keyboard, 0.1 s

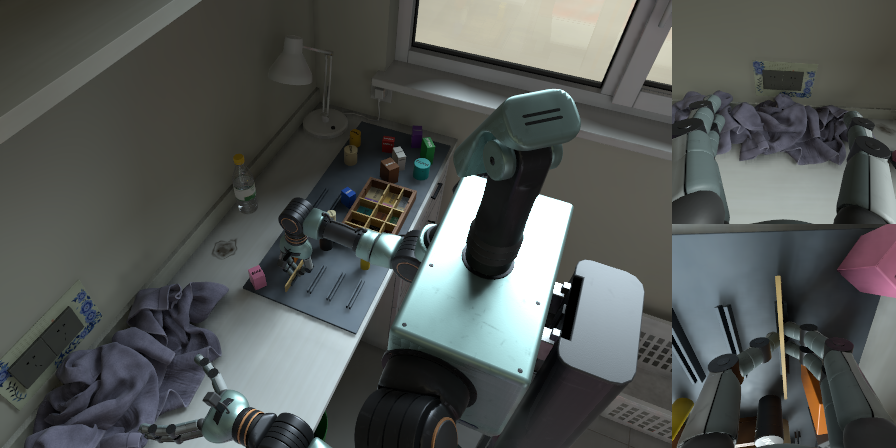R -128 1173 881, -8 100 4, -90 -9 42, 1, tips 0 -12 146, 12 7 147, -12 7 147. L -297 896 395, -88 19 43, 44 0 90, 126, tips 0 75 145, 12 -74 147, -12 -74 147. Base. Camera 1210, -1 74 67, 100 1 0

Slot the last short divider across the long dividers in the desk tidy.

R> r10 x1 thumb 0 11 -7 index 0 -9 -5 middle 0 -9 -5
